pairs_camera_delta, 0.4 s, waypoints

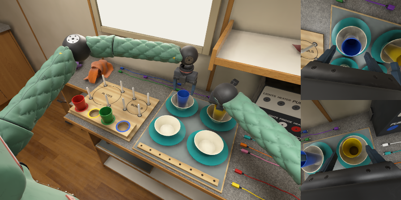R 351 23 858, 31 22 93, 87 32 -37, 88. L 180 -55 941, 3 72 69, 87 32 -37, 88. Base. Camera 765, -3 -72 -69

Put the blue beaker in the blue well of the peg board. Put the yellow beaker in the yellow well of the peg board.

R: position x=+21 y=+11 z=+49 | L: position x=+5 y=+33 z=+36 | base forward=+0 left=+0 turn_left=+0.0
